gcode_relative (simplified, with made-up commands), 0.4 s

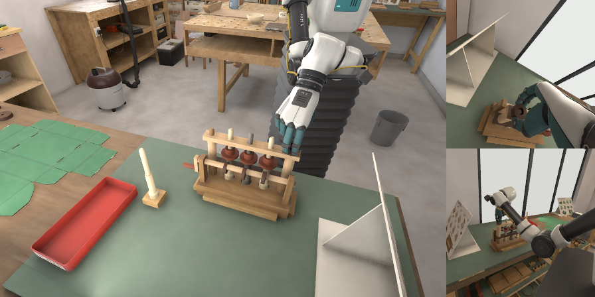R 578 -253 233, 0 1 -100, 84 -54 0, 26, tips 16 27 124, 24 67 125, 6 69 125, -10 41 57, -21 41 52. Base. Camera 1037 -431 607, -76 0 -65, -1 100 1

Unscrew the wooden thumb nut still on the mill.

G91 G1 X-1.3 Y-1.0 Z0.5 A0.3 B0.1 C46.8 S10.7
M100 (thumb) -0.2 -3.4 2.1
M100 (index) 0.7 2.7 1.6
M100 (middle) 0.2 2.8 1.0
M100 (ring) -0.5 2.5 -1.5
